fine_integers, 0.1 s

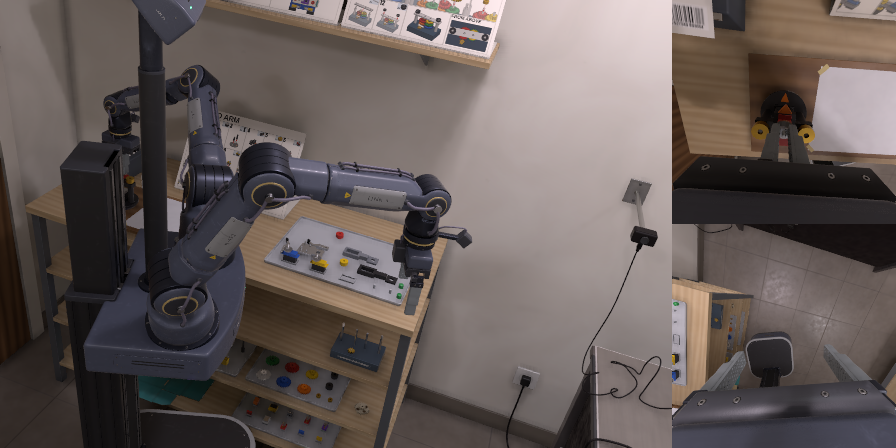R 527 -188 360, 0 0 -100, 0 -100 0, 110. L -280 605 138, 0 0 -100, 93 -36 0, 11. Base. Camera 272 -1218 1136, 7 85 -52, 99 -1 13
52748,-18831,35962,31398,-19,-5,11000,-28001,60533,13793,-25855,-17812,-21,1109,0,0,0

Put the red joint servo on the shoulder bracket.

52750,-18817,35966,31409,-19,3,11000,-28002,60528,13389,-25849,-17803,-23,39,10,-6,-5
